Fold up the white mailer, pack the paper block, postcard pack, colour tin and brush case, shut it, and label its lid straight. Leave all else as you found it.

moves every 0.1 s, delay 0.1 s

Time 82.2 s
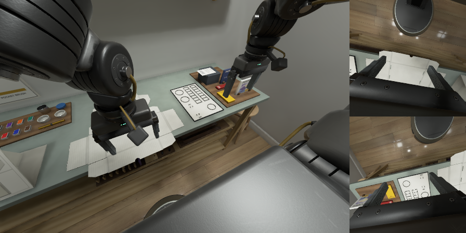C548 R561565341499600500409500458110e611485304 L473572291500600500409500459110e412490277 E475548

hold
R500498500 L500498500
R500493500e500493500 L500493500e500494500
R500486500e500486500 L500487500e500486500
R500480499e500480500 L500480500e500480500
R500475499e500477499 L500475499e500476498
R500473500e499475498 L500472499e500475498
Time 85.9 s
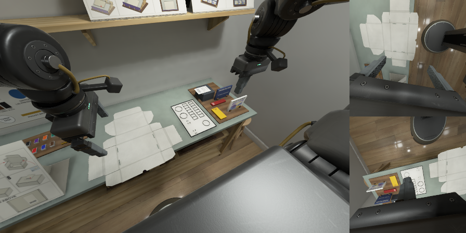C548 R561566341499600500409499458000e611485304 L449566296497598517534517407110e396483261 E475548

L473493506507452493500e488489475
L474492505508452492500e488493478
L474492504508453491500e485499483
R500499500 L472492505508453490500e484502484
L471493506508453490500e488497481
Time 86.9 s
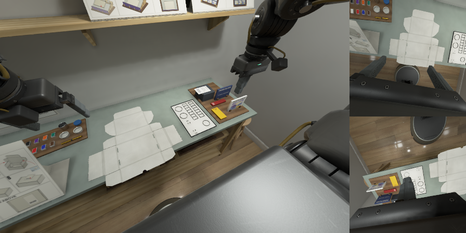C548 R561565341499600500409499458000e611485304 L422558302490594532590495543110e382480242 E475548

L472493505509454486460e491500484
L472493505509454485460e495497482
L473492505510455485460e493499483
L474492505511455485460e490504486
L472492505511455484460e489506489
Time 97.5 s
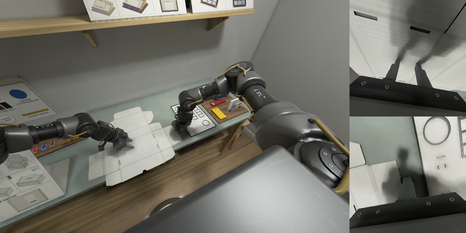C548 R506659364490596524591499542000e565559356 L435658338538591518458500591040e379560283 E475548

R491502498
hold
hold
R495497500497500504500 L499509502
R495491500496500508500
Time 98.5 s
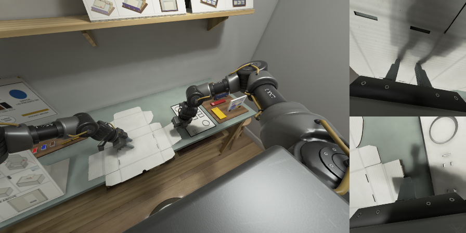C548 R502651362473595516589519541000e575557354 L434658338538591518458500591040e379560282 E475548

R478487492497499505500
R475492491
R476498491
R484501495
R494502499
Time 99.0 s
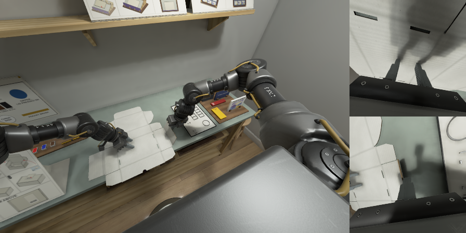C548 R494646359467594513588525541000e574555355 L435658338538591518458500591040e380560283 E475548

R508506506501500498500
R519511511502500496500
R526514514504500492500e505497500
R526513516504500490500
R515502520504500490500
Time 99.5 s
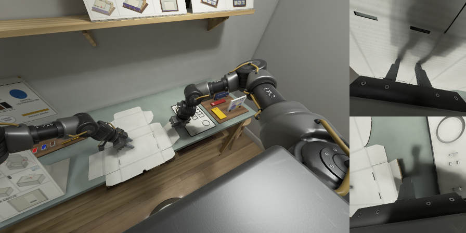C548 R501650362474595516589517542000e574556355 L435658338538591518458500591040e379560283 E475548

R503492524504500491500
R486485527503500494500
R472487527502500495500
R461495523501500496500
R455504519502500496500
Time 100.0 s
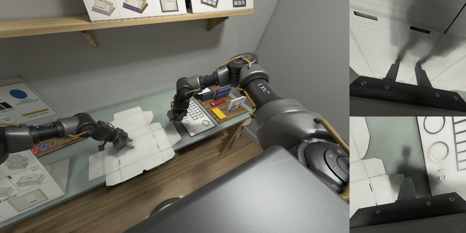C548 R497646373485597521590505543000e564551356 L435658338538591518458500591040e379560283 E475548

R456512515
R462517512501500498500
R475525508501500498500
R487532504
R496528502e489516497
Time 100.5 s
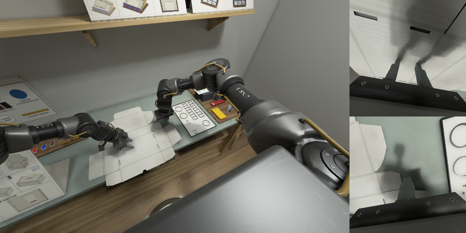C548 R480653378489597523590500543000e541556355 L435658338538591518458500591040e380560283 E475548

R498519501e495509498
R496508500
R493504498
R491503498
R490503498
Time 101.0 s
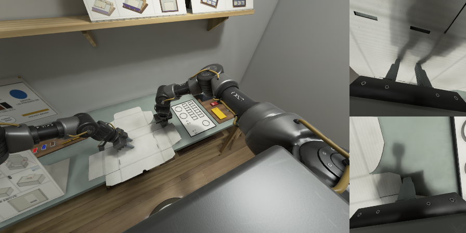C548 R478659378490597524590499543000e537560354 L435658338538591518458500591040e379560283 E475548

R492503499
hold
hold
R496497500498500505500
R495492500496500509500
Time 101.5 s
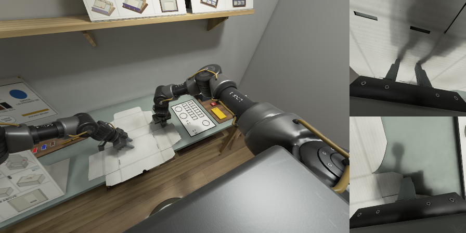C548 R477659377490597524590499543000e535561354 L435658338538591518458500591040e379560283 E475548

R494486499494500513500
R492483498493500514500
R487480496493500513500
R483481493494500510500
R476484490496499508500
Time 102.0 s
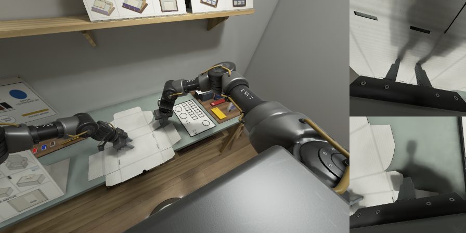C548 R474651376471595515589520541000e547559356 L434658338538591518458500591040e379560282 E475548

R471491488497499506500
R467499486
R466502486498500501500
R467505486497500500500
R468509487496499499500
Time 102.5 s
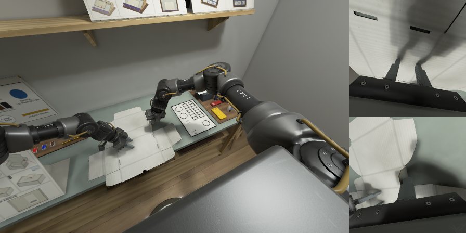C548 R460647370465593511587527541000e542559355 L435658338538591518458500591040e380560283 E475548

R472515488496499498500
R475519490496499496500
R481520493496498495500
R486518495496498495500
R493512498497499497500 L499510501
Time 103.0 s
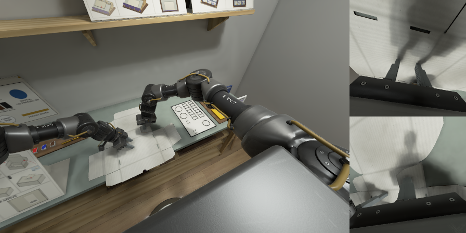C548 R449655364471595504588525541000e526563351 L435658338538591518458500591040e380560283 E475548

R497502500 L499510500
R502482501501501501500e507485506 L499511500
R504463499503502503500e519473511 L499512499
R508456495503506503500
R512461489500512502500
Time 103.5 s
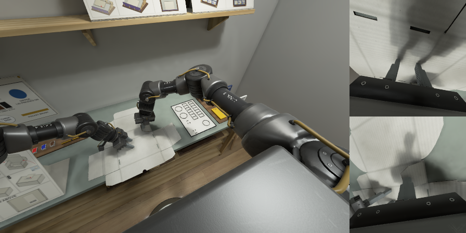C548 R449646363470595506588525540000e525559351 L435658338539590518458500591040e379560282 E475548

R518476479497522499500
R524488471494532496500
R527497464492538495500
R527500459490541495500e497500499
R521504452489541498500e492494498
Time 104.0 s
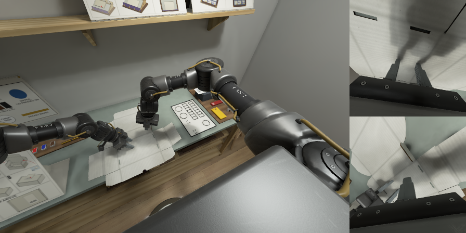C548 R459637349477597512597524494000e532554354 L435658338539590518458500591040e379560282 E475548

R515507446489541501500e488494497
R510511440488540504500e485501495
R507513436488540506500e482510494
R505515435489538507500e474514490
R505518439491535507500e466512486
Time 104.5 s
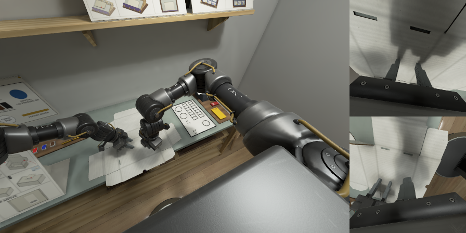C548 R466641320477597508569522431000e527554352 L435658338539590518458500591040e379560282 E475548

R506524449498525508500e457514479
R508531459505515508500e446514470
R507537471509507507500e448522469
R504538484509503506500e462529472
R500534496506500503500
